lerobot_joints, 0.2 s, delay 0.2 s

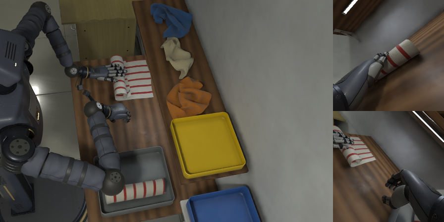R joints 73 25 -90 124 32 -84 80, 447 20 1013, 9 3 -100, 94 34 9, 26, tips 15 26 124, 21 67 125, 4 67 125, -12 68 122, -27 70 109. L joints 56 71 -118 111 -49 -56 132, 463 338 857, 53 -1 -85, -85 3 -53, 28, tips 56 -105 73, 27 -143 97, 4 -153 103, -18 -145 97, -40 -123 84. Torso joints 780. Base. Camera 297 -816 2424, 23 50 -84, 97 -23 12
{"right_j1.pos": 72.9, "right_j2.pos": 24.9, "right_j3.pos": -90.1, "right_j4.pos": 123.6, "right_j5.pos": 31.6, "right_j6.pos": -83.9, "right_j7.pos": 79.7, "right_grip.pos": 27, "right_thumb_x.pos": 14.8, "right_thumb_y.pos": 25.9, "right_thumb_z.pos": 124.4, "right_index_x.pos": 21.2, "right_index_y.pos": 67.3, "right_index_z.pos": 125.3, "right_middle_x.pos": 4.4, "right_middle_y.pos": 67.3, "right_middle_z.pos": 125.0, "right_ring_x.pos": -12.5, "right_ring_y.pos": 67.9, "right_ring_z.pos": 121.7, "right_little_x.pos": -27.2, "right_little_y.pos": 69.6, "right_little_z.pos": 109.4, "left_j1.pos": 56.5, "left_j2.pos": 70.9, "left_j3.pos": -118.0, "left_j4.pos": 111.2, "left_j5.pos": -49.1, "left_j6.pos": -55.6, "left_j7.pos": 132.4, "left_grip.pos": 30, "left_thumb_x.pos": 55.6, "left_thumb_y.pos": -104.6, "left_thumb_z.pos": 73.2, "left_index_x.pos": 27.0, "left_index_y.pos": -143.1, "left_index_z.pos": 96.8, "left_middle_x.pos": 4.5, "left_middle_y.pos": -153.0, "left_middle_z.pos": 102.9, "left_ring_x.pos": -17.5, "left_ring_y.pos": -145.0, "left_ring_z.pos": 97.4, "left_little_x.pos": -39.7, "left_little_y.pos": -123.4, "left_little_z.pos": 84.1, "t1.pos": 780.1, "forward.pos": 0.0, "left.pos": 0.0, "turn_left.pos": 0.0}

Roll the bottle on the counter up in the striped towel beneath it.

{"right_j1.pos": 72.9, "right_j2.pos": 24.8, "right_j3.pos": -90.1, "right_j4.pos": 123.3, "right_j5.pos": 31.7, "right_j6.pos": -83.8, "right_j7.pos": 79.5, "right_grip.pos": 27, "right_thumb_x.pos": 15.1, "right_thumb_y.pos": 25.6, "right_thumb_z.pos": 124.3, "right_index_x.pos": 21.1, "right_index_y.pos": 67.0, "right_index_z.pos": 125.6, "right_middle_x.pos": 4.4, "right_middle_y.pos": 67.1, "right_middle_z.pos": 125.3, "right_ring_x.pos": -12.5, "right_ring_y.pos": 67.2, "right_ring_z.pos": 121.7, "right_little_x.pos": -27.1, "right_little_y.pos": 69.3, "right_little_z.pos": 109.4, "left_j1.pos": 57.4, "left_j2.pos": 68.7, "left_j3.pos": -116.4, "left_j4.pos": 107.9, "left_j5.pos": -46.4, "left_j6.pos": -52.9, "left_j7.pos": 131.9, "left_grip.pos": 31, "left_thumb_x.pos": 55.7, "left_thumb_y.pos": -103.6, "left_thumb_z.pos": 74.8, "left_index_x.pos": 27.2, "left_index_y.pos": -143.7, "left_index_z.pos": 96.6, "left_middle_x.pos": 4.5, "left_middle_y.pos": -153.9, "left_middle_z.pos": 101.4, "left_ring_x.pos": -17.7, "left_ring_y.pos": -144.2, "left_ring_z.pos": 98.2, "left_little_x.pos": -39.7, "left_little_y.pos": -122.4, "left_little_z.pos": 86.1, "t1.pos": 779.9, "forward.pos": 0.0, "left.pos": 0.0, "turn_left.pos": 0.0}
